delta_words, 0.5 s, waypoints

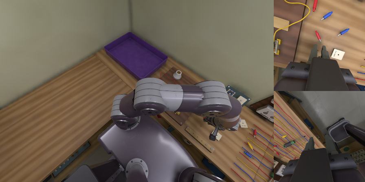R 545 571 -269, 0 100 -1, -95 0 -32, 40. L 436 696 170, 19 95 24, 78 1 -63, 17. Base. Camera 742, 0 88 48, 100 0 0

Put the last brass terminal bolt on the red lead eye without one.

R near 1 L right 5 down 15 away 5 tipnear 14 tipleft 11 B500500500
